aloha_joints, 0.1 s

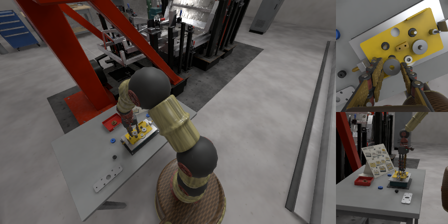R joints -4 8 34 100 1 38 23, 528 40 149, -1 1 -100, -34 -94 -1, 37. Torso joints 257. Base. Camera 36 140 923, 47 -42 -77, -66 -75 0
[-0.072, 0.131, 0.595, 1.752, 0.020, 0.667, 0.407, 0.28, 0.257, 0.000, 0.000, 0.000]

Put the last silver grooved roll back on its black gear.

[-0.072, 0.140, 0.606, 1.753, 0.010, 0.640, 0.414, 0.21, 0.257, 0.000, 0.000, 0.000]
